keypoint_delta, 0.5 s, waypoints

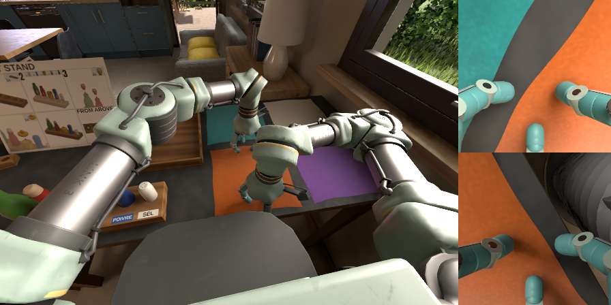R 87 462 214, 0 100 0, -80 0 -60, 43, tips 0 -30 146, 26 15 146, -25 14 146. L 58 462 446, 0 100 0, 92 0 -39, 44, tips 0 30 147, 26 -15 147, -26 -15 146. Base. Head -10 48. Camera 477, 0 75 67, 100 0 0

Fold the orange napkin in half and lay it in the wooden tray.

R500502502484500486518500512t500507500i494497500m505498500 L500502497489500506513500496t500492500i493503500m505503500 B500500500 E500500
